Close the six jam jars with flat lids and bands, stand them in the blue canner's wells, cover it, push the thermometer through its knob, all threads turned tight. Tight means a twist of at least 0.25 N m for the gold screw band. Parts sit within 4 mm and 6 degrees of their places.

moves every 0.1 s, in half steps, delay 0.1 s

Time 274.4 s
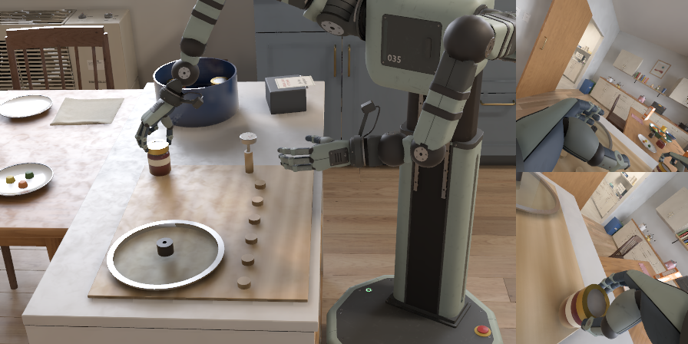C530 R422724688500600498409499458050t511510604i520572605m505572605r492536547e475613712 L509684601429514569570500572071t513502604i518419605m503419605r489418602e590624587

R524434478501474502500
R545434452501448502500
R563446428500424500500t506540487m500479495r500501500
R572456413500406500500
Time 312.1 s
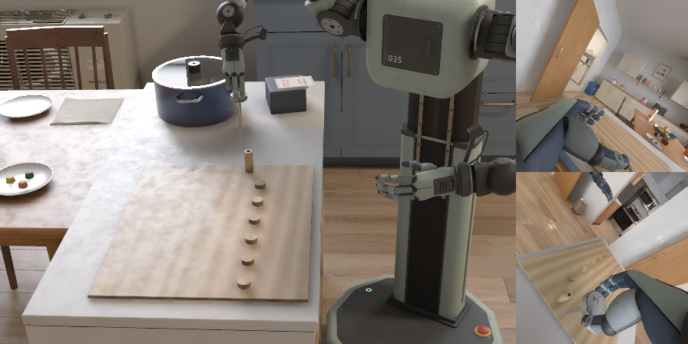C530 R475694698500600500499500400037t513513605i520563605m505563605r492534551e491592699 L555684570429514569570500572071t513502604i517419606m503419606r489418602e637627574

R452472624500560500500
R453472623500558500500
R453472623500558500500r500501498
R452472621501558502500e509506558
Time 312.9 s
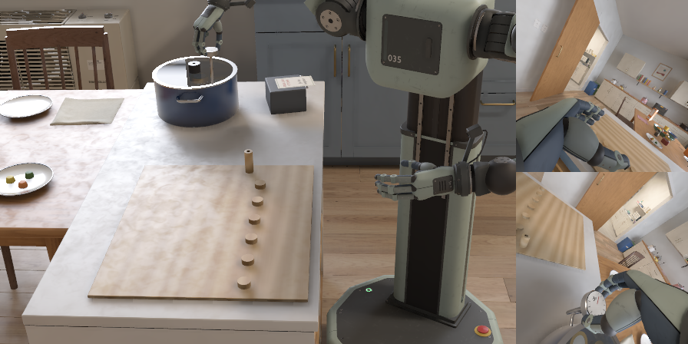C530 R453682753501600500420500440037t513513605i520562605m505563605r492535547e494595730 L555684570429514569570500572071t513502604i517419606m503419606r489418602e636627574

R452472621501560502500e482534531
R453472619501558502500e477540527
R455478608501554502500e479542526
R462486589501544502500e479542523
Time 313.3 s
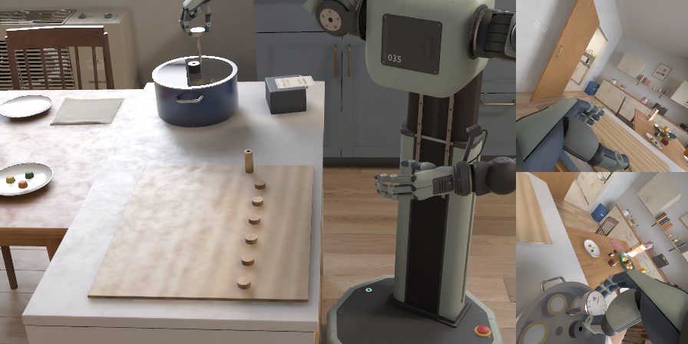C530 R443677778501600500403501477037t513513605i520562605m505563605r491536546e490603736 L555684571429514569570500572071t513502604i517419606m503419606r489418602e636627574

R477496560501530502500e484532515
R490502533501516502500e491518508
R497502514501508502500e495508503
hold
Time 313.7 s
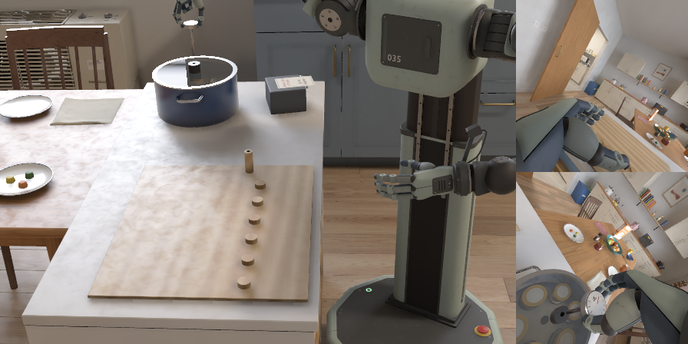C530 R439677786500600500400500492037t513513605i520562605m505563605r491536546e488607739 L555684571429514569570500572071t513502604i517419606m503419606r489418602e636627574

hold
hold
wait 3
R506496501
Rt500523495
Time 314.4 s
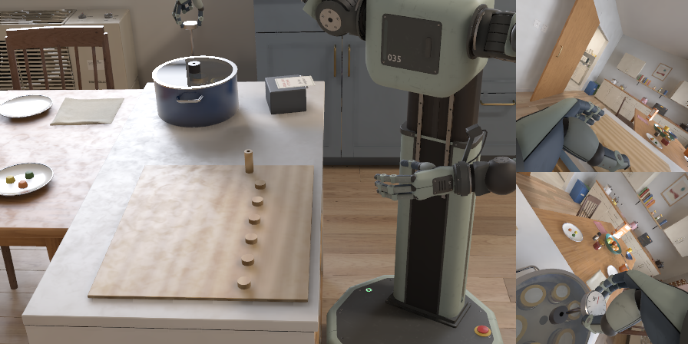C530 R439677786500600500400500492037t513513605i520562605m505563605r491536546e488607739 L555684571429514569570500572071t513502604i517419606m503419606r489418602e636627574

hold
hold
R503502501499500498500
R502508499501500497500
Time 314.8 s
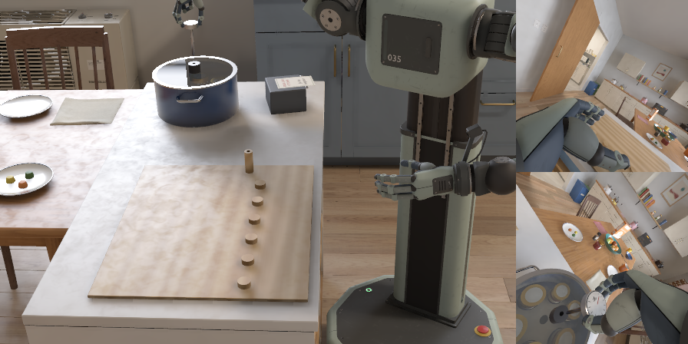C530 R439677786500600500400500492037t512513604i520562605m505563605r491536546e488607739 L555684571429514569570500572071t513502604i517419606m503419606r489418602e636627574

R500516500501500497500
R500520500500500496500
R500520500
R503520501
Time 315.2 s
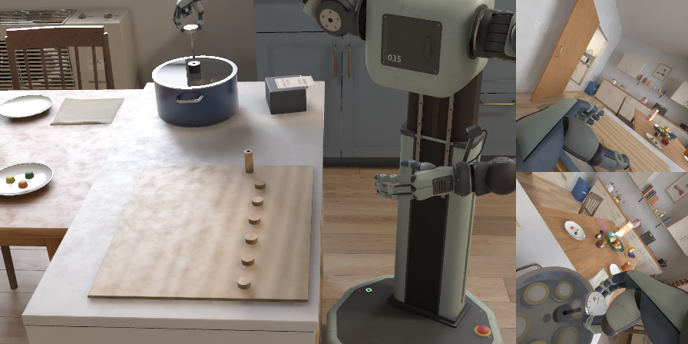C530 R439681786503600500400503492037t512513604i520562605m505563605r491536546e487610739 L555684571429514569570500572071t513502604i517419606m503419606r489418602e636627574

R504516500
R503510501
hold
hold
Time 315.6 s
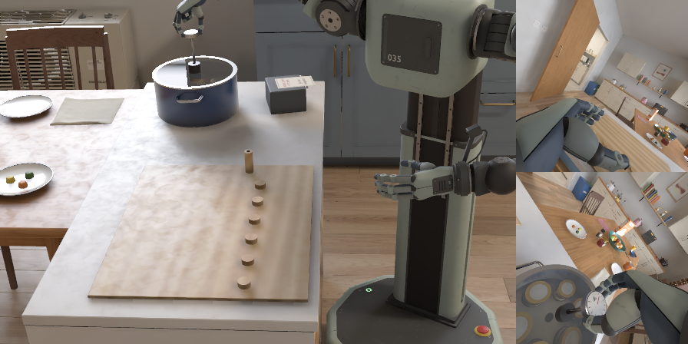C530 R439684786503600500400503492037t512513604i520562605m505563605r491536546e486611740 L555684571429514569570500572071t513502604i517419606m503419606r489418602e636627574

hold
R503508501
R503522501
R504542502
R503558501e477544501
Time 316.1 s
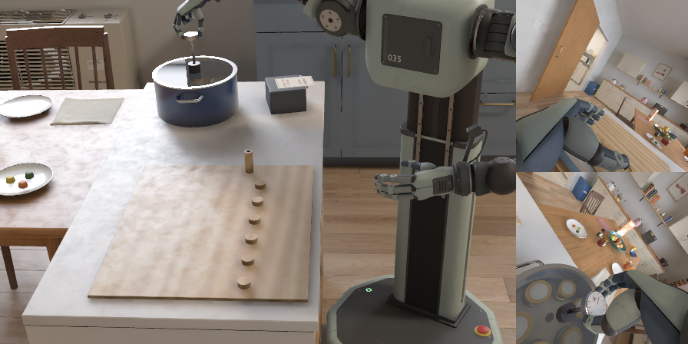C530 R439687786503600500400503492037t512513604i520562605m505563605r491536546e485613740 L555684571429514569570500572071t513502604i517419606m503419606r489418602e636627574

R503564501e471556495
R503562501e477550498
R503548501e487536501
R504536500e488532500
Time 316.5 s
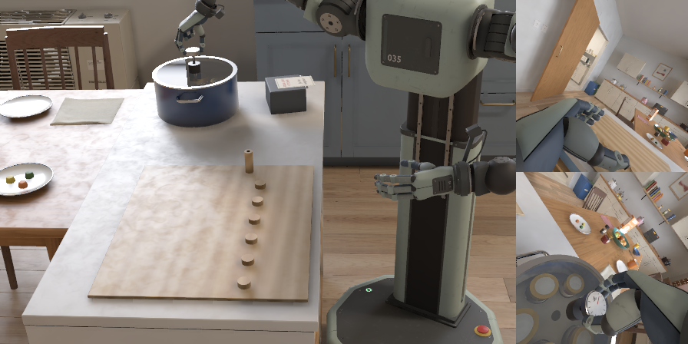C530 R439701786503600500400503492037t512513604i520562605m505563605r491536546e481623740 L555684571429514569570500572071t513502604i517419606m503419606r489418602e636627574

R504522500t502523495
R503512501
hold
hold
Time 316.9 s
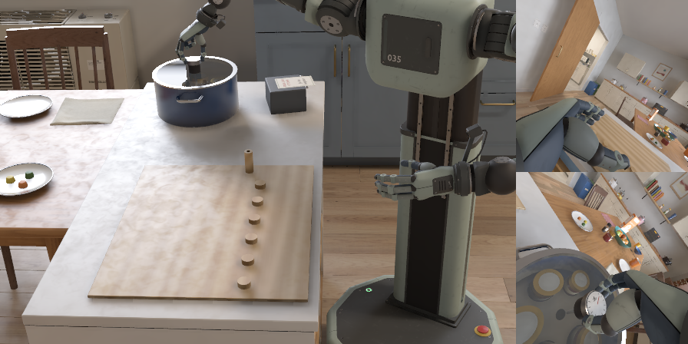C530 R439705786503600500400503492037t512513604i520562605m505563605r491536546e480626741 L555684571429514569570500572071t513502604i517419606m503419606r489418602e636627574

hold
Rt502517497i499492499m500491498
R503498501t500506499i500497499m500497499
Rt500499500i500501500m500501500
hold
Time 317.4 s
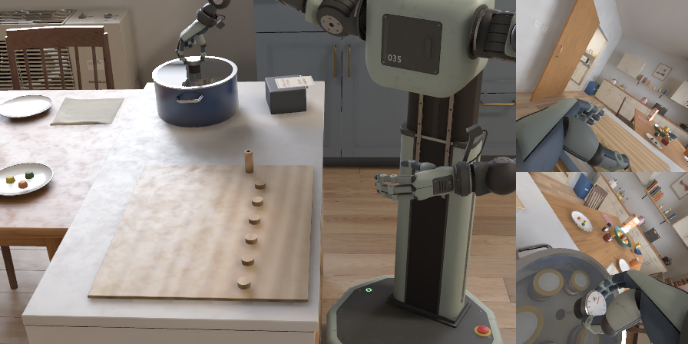C530 R439705786503600500400503492038t512512604i520563605m505563605r491536546e480626741 L555684571429514569570500572071t513502604i517419606m503419606r489418602e636627574

Ri500501500m500501500
Rt499500500i500501500m500501500
Rt500498500i500503500m500503500
R503496501t500494500i500507500m500507500r500499503
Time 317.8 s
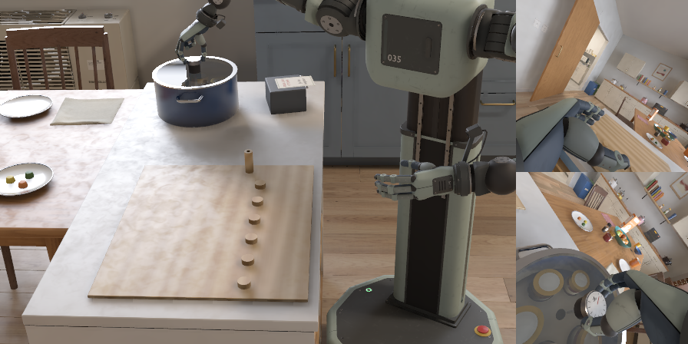C530 R439705786503600500400503492042t512510605i520565605m505566605r491536546e480626741 L555684571429514569570500572071t513502604i517419606m503419606r489418602e636627574

R503486501t501492500i500510500m500509500r500499504
R504474500i500509500m500509500r500499504
R505454492r501499505
R508436483r501499504
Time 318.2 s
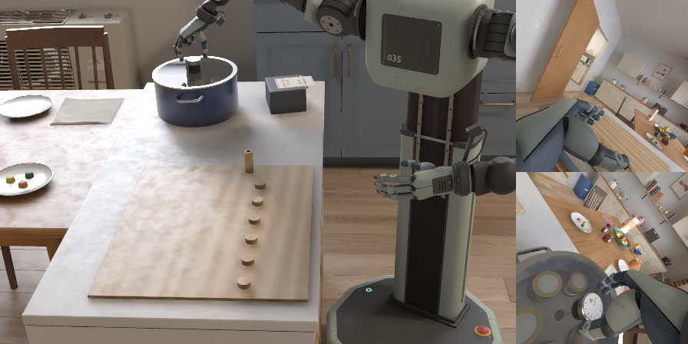C530 R439700786503600500400503492060t513503605i520575605m505576605r491535551e480623739 L555684571429514569570500572071t513502604i517419606m503419606r489418602e636627574

R513428458r500499504e502440451
R519428430e508418431
R524430408500500500500e518406414
R528434399e532406410
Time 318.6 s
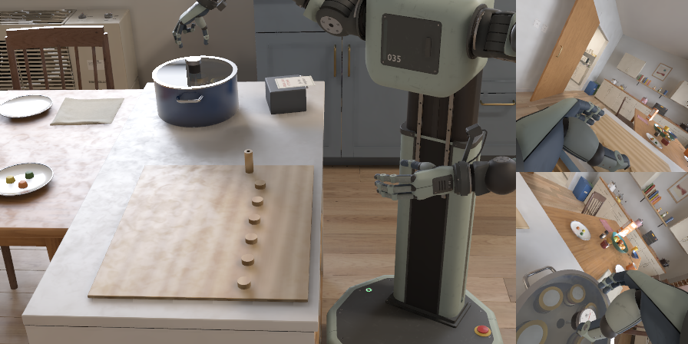C530 R442685772503600500400503493061t513502605i520576605m505576605r491534555e481608726 L555684571429514569570500572071t513502604i517419606m503419606r489418602e636627574

R527448406e531428416
R522462424
R515480453
R508494476
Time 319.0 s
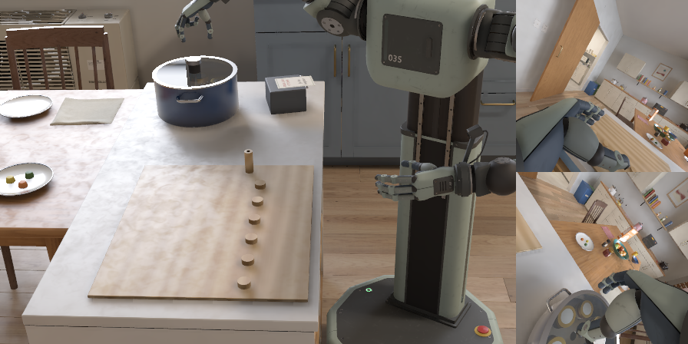C530 R446677756503600501400503492061t513502605i520576605m505576605r491534555e486597710 L555684570429514569570500572071t513502604i517419606m503419606r489418602e636627574

hold
R502500499
hold
hold
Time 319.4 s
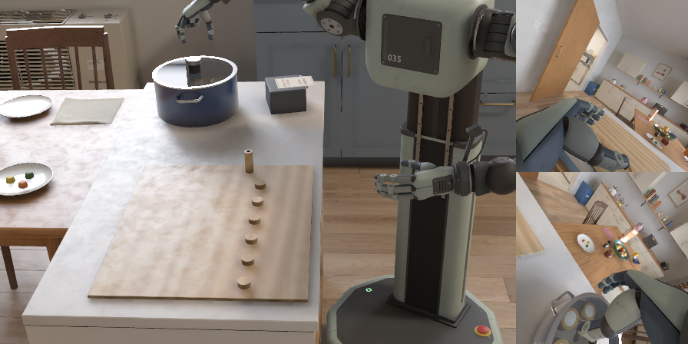C530 R447677755503600500400503492061t513502605i520576605m505576605r491534555e486596709 L555684571429514569570500572071t513502604i517419606m503419606r489418602e636627574

hold
hold
hold
hold
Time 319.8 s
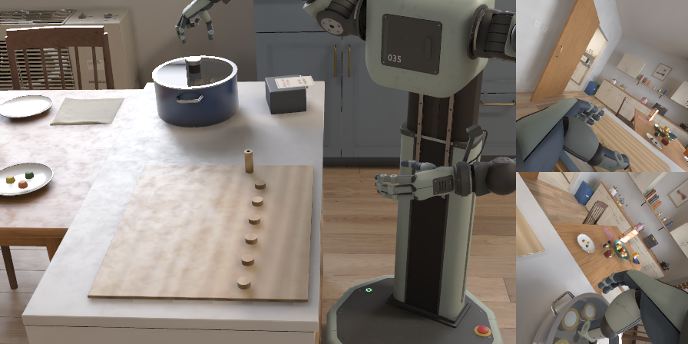C530 R446677754503600500400503492061t513502605i520576605m505576605r491534555e486596709 L555684570429514569570500572071t513502604i517419606m503419606r489418602e636627574

hold
hold
hold
hold
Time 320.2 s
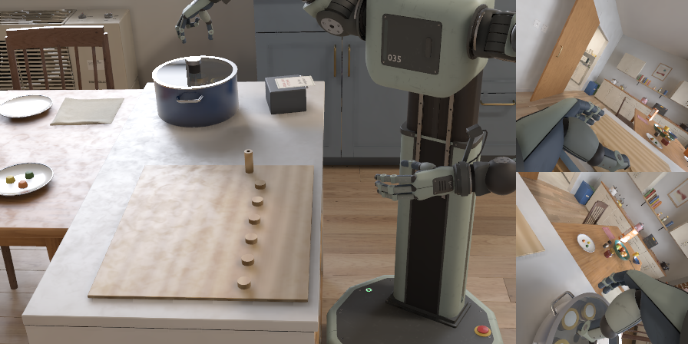C530 R446677755503600500400503492061t513502605i520576605m505576605r491534555e486597709 L555684571429514569570500572071t513502604i517419606m503419606r489418602e636627574

done
